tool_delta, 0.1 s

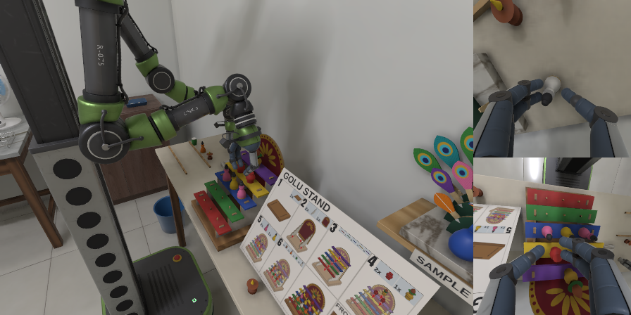R 15 420 647, -11 99 13, -61 -17 77, 23, tips 0 -20 146, 12 19 146, -12 20 147. L -36 627 1186, 0 99 -17, 3 17 99, 28, tips 0 23 145, 12 -22 147, -12 -22 147. Base. Camera 666, 0 51 86, 100 1 0

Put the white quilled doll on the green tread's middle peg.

R500500500500500500501t500500500i500500500m500500499 L500500500500500500498t500498500i500502500m500502500 B500500500
